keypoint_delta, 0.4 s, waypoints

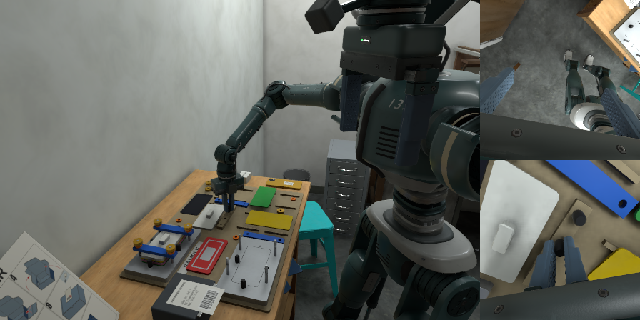R -60 607 1008, 0 100 0, 89 0 45, 12. L 155 124 360, 0 100 0, -18 0 98, 110. Base. Camera 649, -1 39 92, 100 3 0

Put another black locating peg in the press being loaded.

R521471444511500506490500495 L500500500 B500500500
